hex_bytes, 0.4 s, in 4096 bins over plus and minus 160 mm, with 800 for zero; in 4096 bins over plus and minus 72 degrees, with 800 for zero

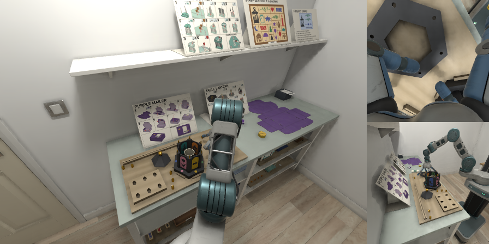R 198 688 669, 0 100 -1, -86 -1 -51, 46, tips 0 -32 128, 123 0 139, 0 33 131, -123 0 139. Base. Camera 752, 0 58 81, 100 0 0

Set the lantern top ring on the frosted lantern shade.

8008148DA800800800B818007FB8008038007FF8008007E27F68007F9800800800
